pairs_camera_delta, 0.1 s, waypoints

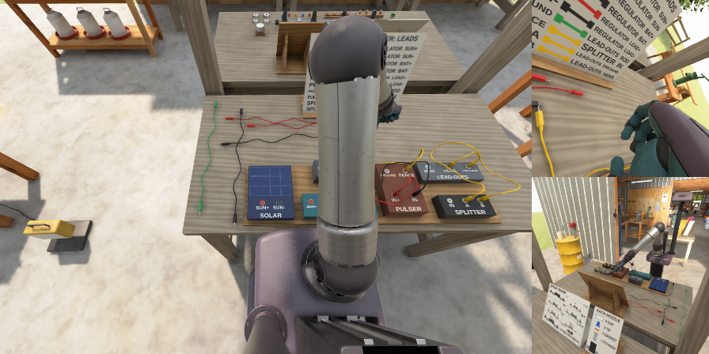R 409 -184 801, 25 59 77, 62 -70 34, 13, tips 17 27 106, 17 67 107, 6 43 74, -10 40 66, -22 39 60. Base. Head 0 62. Camera 1642, 0 -47 -88

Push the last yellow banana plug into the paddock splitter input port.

position x=-30 y=+10 z=+89 rotation rx=+10.5 ry=+6.1 rz=+31.3 grip=-1 thumb thumb_x=+0 thumb_y=+0 thumb_z=+0 index index_x=+0 index_y=+0 index_z=+0 middle middle_x=+0 middle_y=+0 middle_z=+0 ring ring_x=+0 ring_y=+0 ring_z=+1 little little_x=+0 little_y=+0 little_z=+0 | base forward=+0 left=+0 turn_left=+0.0 | head pan=+0.2 tilt=-0.2
